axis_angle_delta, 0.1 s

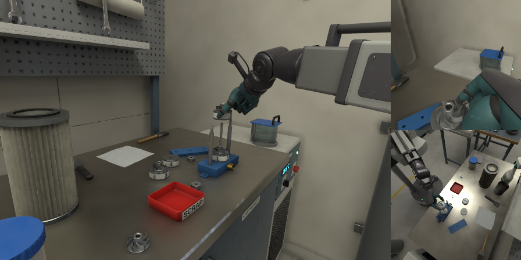R 729 -246 190, 61 19 -77, 29 -96 0, 28, tips 14 11 123, 15 77 123, 7 33 70, -8 28 65, -17 31 56. Base. Camera 330 340 319, 64 -72 -26, -74 -67 4

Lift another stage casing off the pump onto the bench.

position: 0.5 -0.3 0.0; rotation: 0.02 -0.15 0.99 0.5; gripper: 1.3; thumb: 0.3 1.9 -0.4; index: 0.2 -2.1 -0.3; middle: 0.0 0.0 0.0; ring: 0.0 0.0 -0.1; little: 0.1 0.0 0.1
base: 0.0 0.0 0.0
